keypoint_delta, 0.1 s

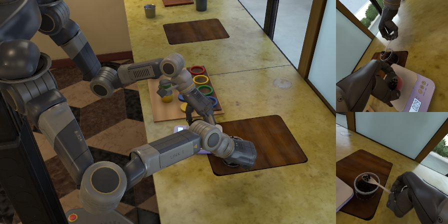R 181 810 733, 3 97 26, 99 -5 9, 0, tips 18 35 106, 19 54 108, 5 34 95, -10 42 59, -22 40 53. L 70 813 905, 0 100 0, -81 0 59, 46, tips 15 -15 124, 24 -75 126, 7 -75 126, -9 -40 59, -21 -40 54. Base. Camera 887, -3 63 77, 100 5 0

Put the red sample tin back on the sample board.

R499500500501499501501499501t501504497i501497498m500500500r500500500l500500500 L470496548511499491488499508t501487498i499507499m500506499r500499498l500500499 B500500500
